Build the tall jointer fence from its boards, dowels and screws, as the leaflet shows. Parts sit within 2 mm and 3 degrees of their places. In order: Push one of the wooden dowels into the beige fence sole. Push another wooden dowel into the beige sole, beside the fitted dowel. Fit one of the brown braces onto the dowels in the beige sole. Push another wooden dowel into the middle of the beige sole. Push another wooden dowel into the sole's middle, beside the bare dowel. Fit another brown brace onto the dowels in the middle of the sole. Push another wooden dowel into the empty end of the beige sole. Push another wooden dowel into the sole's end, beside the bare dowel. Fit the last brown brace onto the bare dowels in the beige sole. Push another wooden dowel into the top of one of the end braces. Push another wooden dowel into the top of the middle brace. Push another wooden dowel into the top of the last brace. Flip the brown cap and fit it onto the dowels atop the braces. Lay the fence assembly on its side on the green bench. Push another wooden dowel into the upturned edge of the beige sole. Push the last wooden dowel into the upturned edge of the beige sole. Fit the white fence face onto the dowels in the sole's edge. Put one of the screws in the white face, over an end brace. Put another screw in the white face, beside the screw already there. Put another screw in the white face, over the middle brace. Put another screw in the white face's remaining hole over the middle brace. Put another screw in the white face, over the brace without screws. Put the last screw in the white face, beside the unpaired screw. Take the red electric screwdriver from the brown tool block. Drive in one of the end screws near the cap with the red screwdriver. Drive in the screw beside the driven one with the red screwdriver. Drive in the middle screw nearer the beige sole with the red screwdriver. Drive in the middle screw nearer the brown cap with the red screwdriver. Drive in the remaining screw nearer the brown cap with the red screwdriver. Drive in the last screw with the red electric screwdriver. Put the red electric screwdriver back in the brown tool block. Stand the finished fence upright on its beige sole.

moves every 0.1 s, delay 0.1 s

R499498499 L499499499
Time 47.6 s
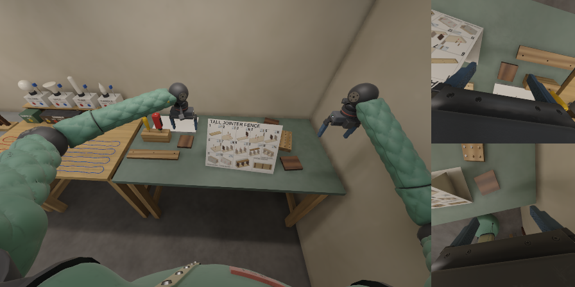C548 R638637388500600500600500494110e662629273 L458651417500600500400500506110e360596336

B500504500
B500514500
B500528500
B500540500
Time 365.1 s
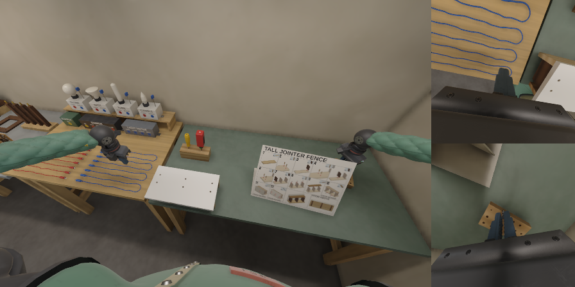C548 R670686383500600501466499594006e688565275 L383673376502600509598500482000e311572276

R459463540
R455467535
R447470531501500500500
R442474524e481495537
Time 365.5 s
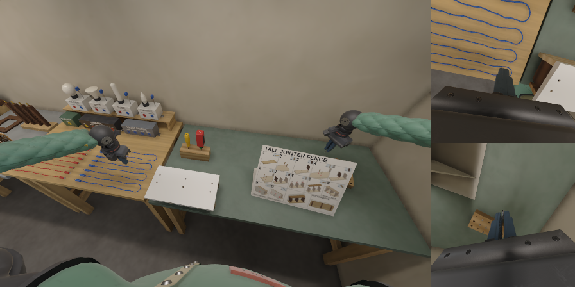C548 R653671399500600501466499594006e683561287 L383673375502600509598500482000e312572275

R439481515501500500500e481494535
R436485509e481498533
R434492501501500500500e481502531
R432494497e480503531
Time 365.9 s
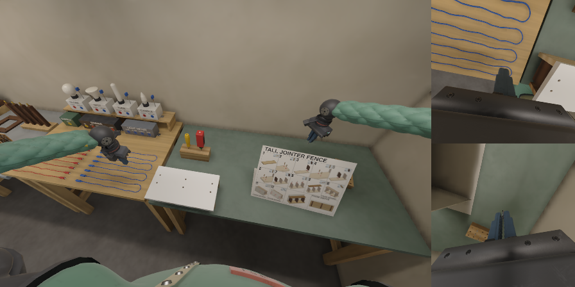C548 R628664407500600503466497594006e677559299 L383673375502600509598500482000e312572275

R433496493501500500500e479501531
R433499491501500500500e477504532
R434499491e475503533
R432499491
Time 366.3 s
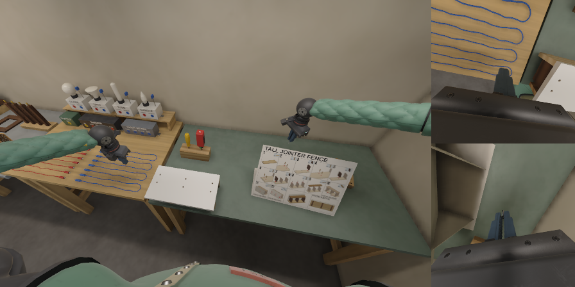C548 R600662405501600504467496594006e671558309 L383673375502600509598500482000e312572275

R433498491501500500500
R435498491e468505535
R433499491e464505537
R434498491e461507537
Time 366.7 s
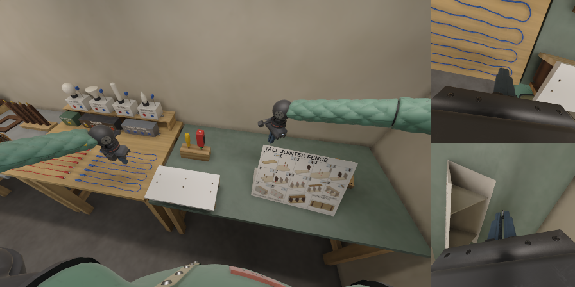C548 R571662402501600505467496594006e660559322 L383673375502600509598500482000e312571275

R434499490501500500500e459508536
R433499488e457509535
R436500483e459509531
R437501477501500501500e458510529
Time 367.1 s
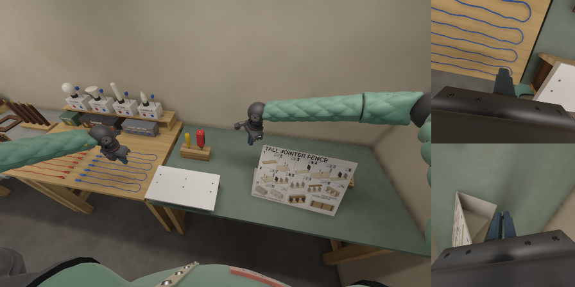C548 R540662397501600506467495594006e641561338 L384673375502600509598500482000e312572274

R441502469e461510525
R446502462501500500500
R454504454
R459506446
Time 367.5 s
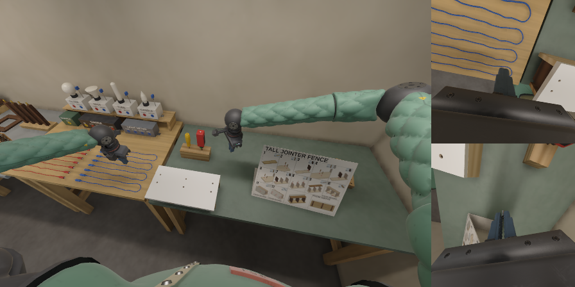C548 R519663386501600507467494594006e631564345 L384673375502600509598500482000e313571274

R466507443501500500500e474514512
R470507442e473512512
R475507448
R480509456
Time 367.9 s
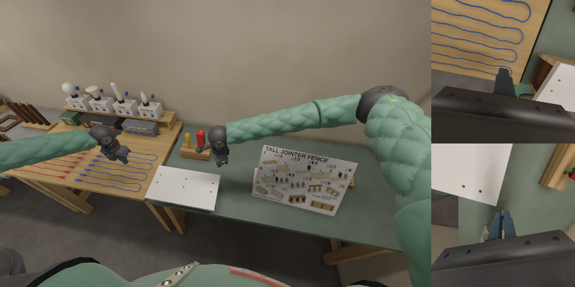C548 R503666364502600509467492594006e621569350 L384673375502600509598500482000e313572275

R487513472
R494516486
R500511496
R502504498
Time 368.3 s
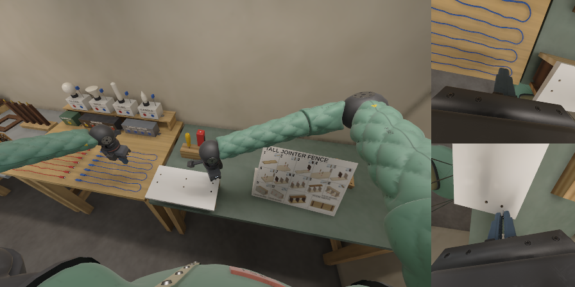C548 R497671351502600508467493594006e615575352 L384673375502600509598500482000e313572275

hold
hold
hold
hold
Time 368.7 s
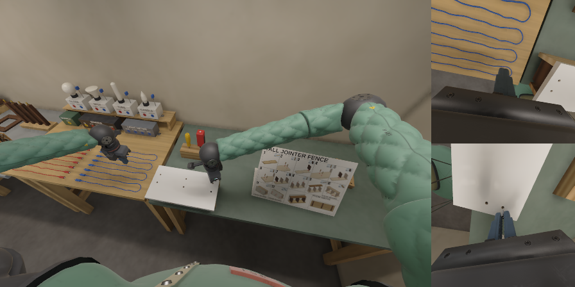C548 R497673351502600508467493594006e615576351 L384672375502600509598500482000e313572275

hold
R502499499
hold
hold
hold
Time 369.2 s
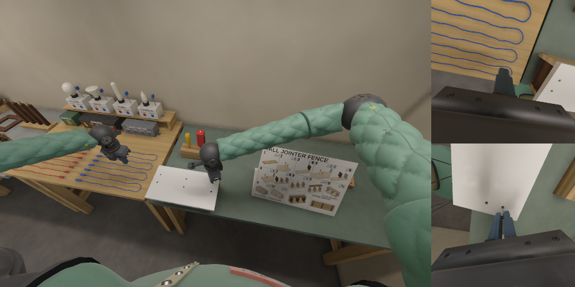C548 R497673351502600508467493594006e615576351 L384673375502600509598500482000e313572275

hold
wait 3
R501504499501500500500
R501509499
R501510499
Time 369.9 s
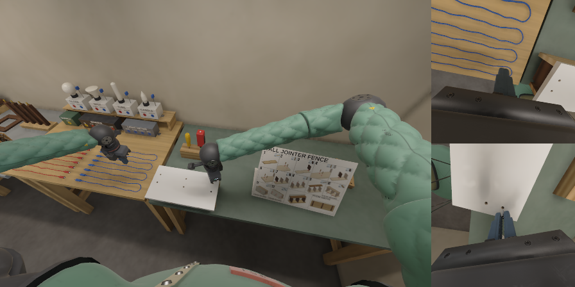C548 R497674351502600509467492594006e615576351 L384673375502600509598500482000e313572275

R501508500
R501508500
R501508499
R501504499
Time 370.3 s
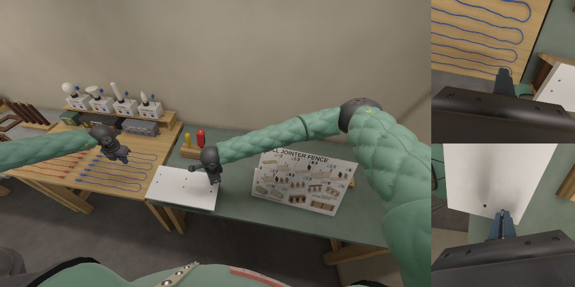C548 R497678351502600509467492594006e614579351 L384673375502600509598500482000e313572275

hold
hold
hold
R501503499
R501507500500500500512
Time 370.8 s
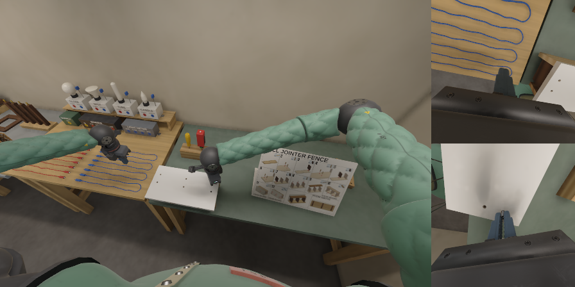C548 R497679351502600509467492594006e614580351 L384673375502600509598500482000e313572275

R501506500
R501501499
hold
hold
R501499499
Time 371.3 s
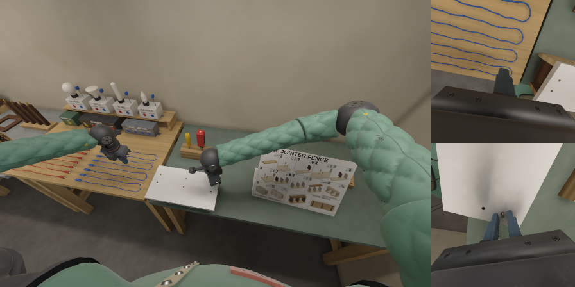C548 R497682352502600509467492594018e614581351 L384673375502600509598500482000e313572275

hold
hold
R501488498e497492503
R502476500e501485503
R508470513e508480501
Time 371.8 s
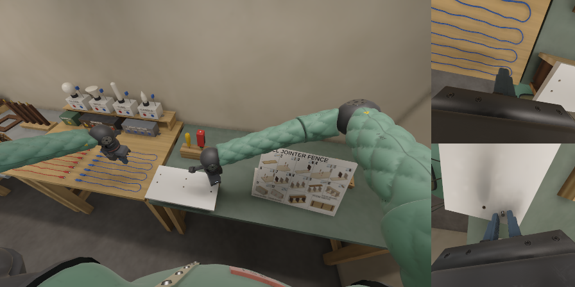C548 R497677352502600509467492594018e614578351 L384673375502600509598500482000e313572275

R516471529500500500503e515478498
R523472544e518476496
R528473553499500500504e518476495
R531474556e518478494
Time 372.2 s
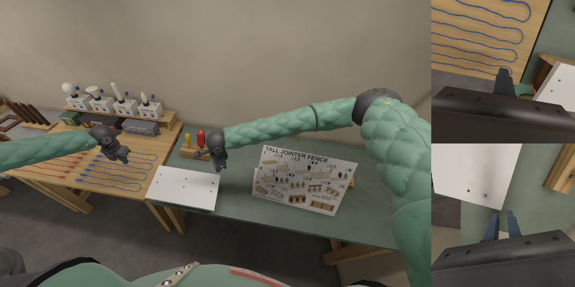C548 R504667366502600509467492594018e621571350 L384673375502600509598500482000e313572275

R534474555e518480493
R541477550500500500500e521484490
R548480544e524488487
R556485536499500500500e528492483 L501498498
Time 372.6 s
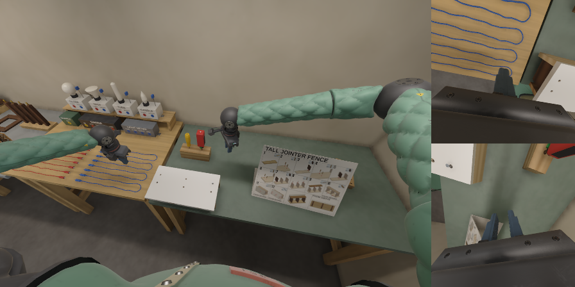C548 R519658388502600508467493594022e630561346 L384673375502600509598500482000e313572274

R562488529e531492480
R568492522e534494476
R569496516500500500500e535498473
R569496513e532499473
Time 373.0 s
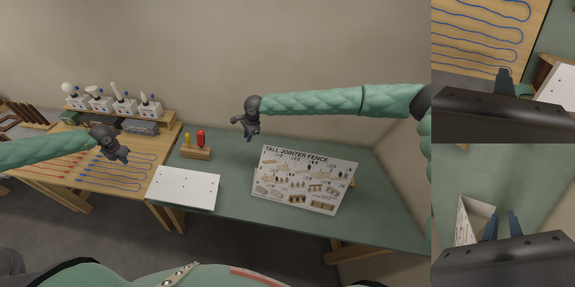C548 R545653400501600506467494594022e645556336 L384672375502600509598500482000e312572274

R569499510499500500500e530500473
R569499508e527500474 Le503505507
R570499509e525500474
R570498509500500500500e522499475
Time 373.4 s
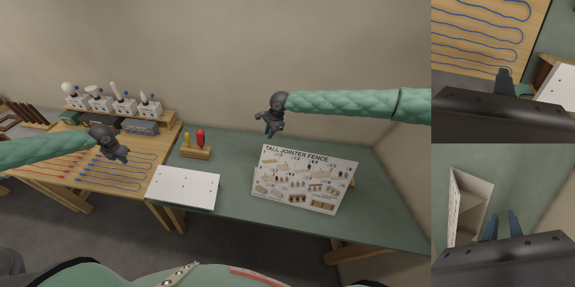C548 R577652406501600505467495594022e663554319 L383672375502600509598500482000e312571274

R570501508499500500500e519504477
R572498509e516501480
R571501509e514504481
R569499509500500500500e512504483
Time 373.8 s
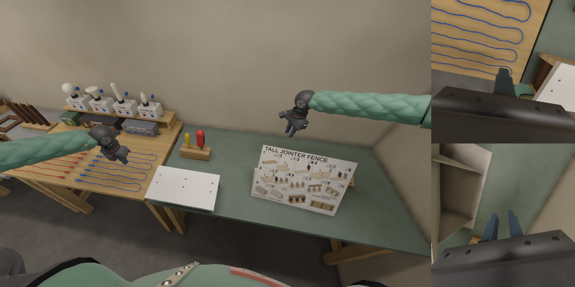C548 R606653410501600504466496594022e672555308 L383672375502600509598500482000e312571275

R571500507499500500500e510503485
R569505502e508506488
R570509497e509506485
R566516490e509509484
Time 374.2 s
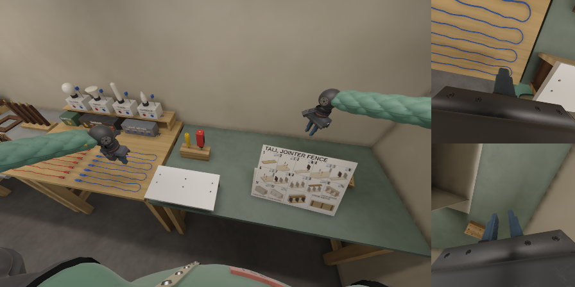C548 R635656412500600503466497594022e678556298 L383672375502600509598500482000e312571275

R564522483499500500500e508510485
R558530474e508512484
R553534468
R545538463
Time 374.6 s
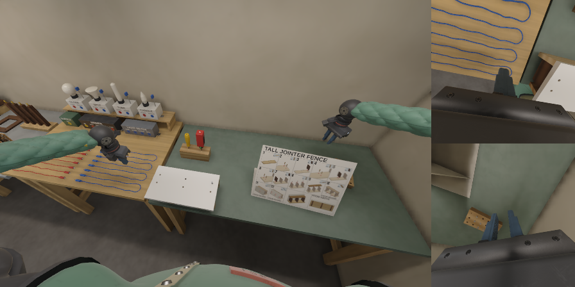C548 R657667404500600502466498594022e681559291 L383673375502600509598500482000e311572275

R541541459
R538541458499500500500
R535540460
R530539465e502511493
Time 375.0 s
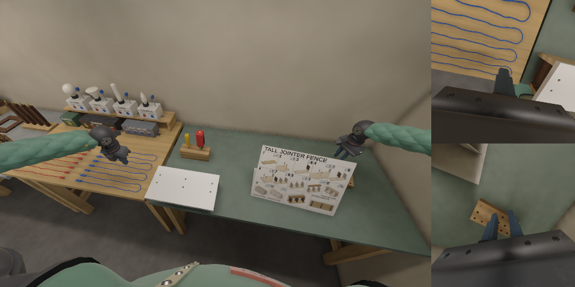C548 R674684388500600501466499594022e686565279 L383673375502600509598500482000e311572275

R522536473
R513528485
R505523492
R500512498
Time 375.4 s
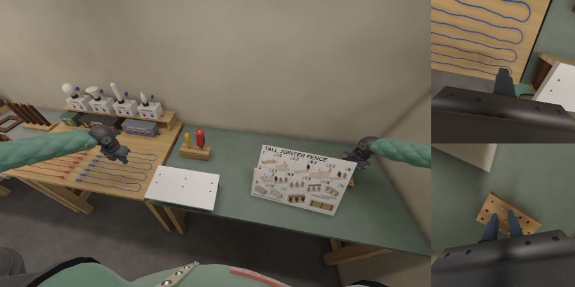C548 R682698379500600501466499594022e687568275 L383672376502600509598500482000e311572276

hold
R499498499
hold
hold
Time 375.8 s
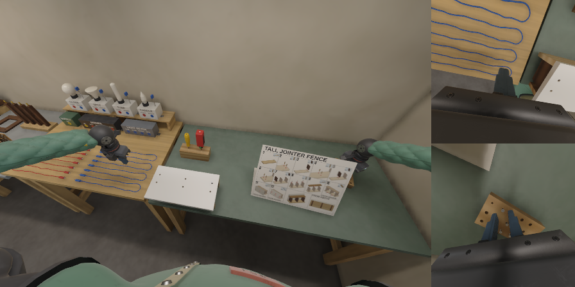C548 R683700379500600501466499594022e687569276 L383673375502600509598500482000e311571275

hold
R498498500
hold
hold
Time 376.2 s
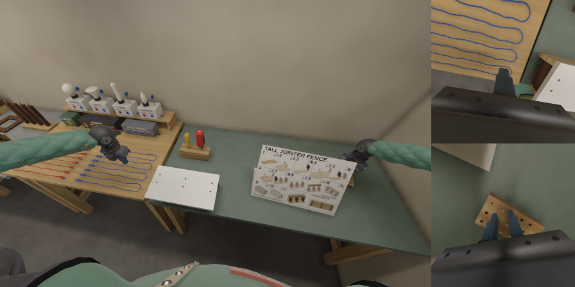C548 R682700379500600501466499594022e687570276 L383673375502600509598500482000e311572275

hold
R498505499
R498513499
R498517499
R500513500
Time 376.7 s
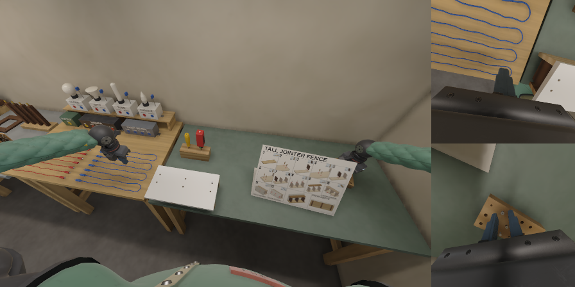C548 R682703379500600501466499594022e686571277 L383672375502600509598500482000e311572276

R500507499
hold
hold
R499498499500500500478
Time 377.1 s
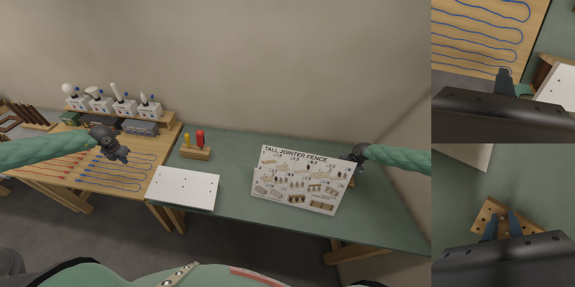C548 R682708379500600501466499594022e685573279 L383673375502600509598500482000e311571275

R499498499
hold
hold
hold
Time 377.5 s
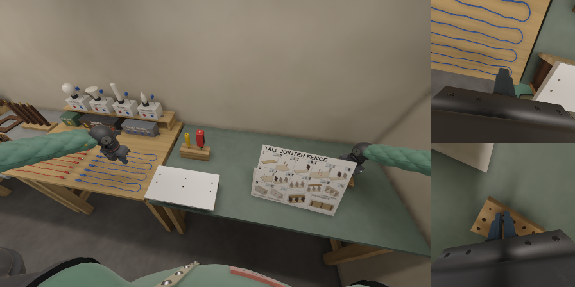C548 R682707379500600501466499594006e685573279 L383673375502600509598500482000e311572275

hold
R500490499
R500482498e500492503
R500477498e501490501
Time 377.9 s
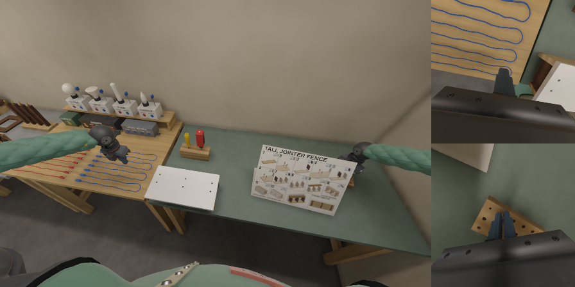C548 R682705379500600501466499594006e685573278 L383673375502600509598500482000e311572275

R500477497e502493498
R500477497
R499476498
R496470498
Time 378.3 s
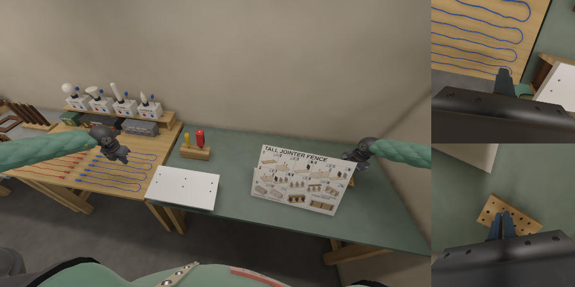C548 R682695379500600501466499594006e688567274 L383672375502600509598500482000e311571275

R492464497
R488451497
R485442496e506482485
R483435495e505481486
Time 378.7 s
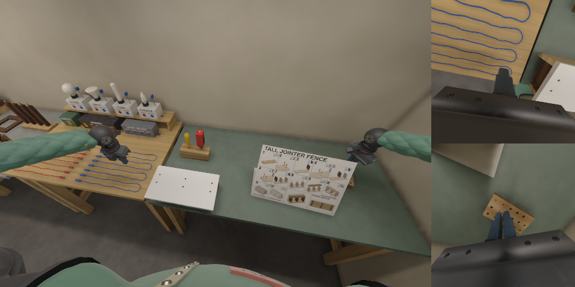C548 R678679378500600501466499594006e690563268 L383672375502600509598500482000e311571275

R481431495500500500500e505483484
R481430495e504485485
R478432495501500500500e503490489
R471436494e502489492
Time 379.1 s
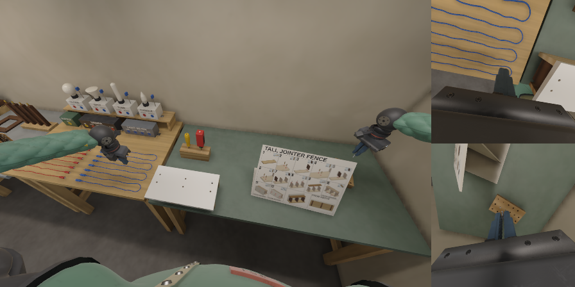C548 R671651376500600502466498594006e693555258 L383673376502600509598500482000e311572276

R461441492e501491497
R449456489500500500500e499494504
R439471487e497495511
R434489487501500500500e497497518
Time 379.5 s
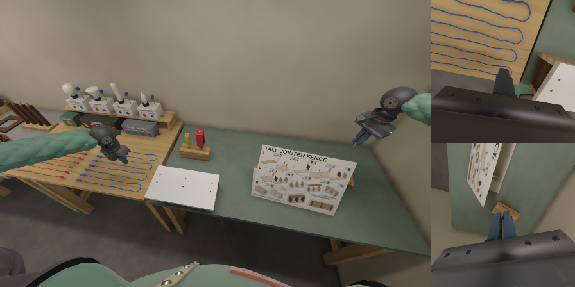C548 R653630373501600503466497594006e694552253 L383673376502600509598500482000e311572276

R430501486e495499524
R432512485e493500530
R431517485
R431519485501500500500
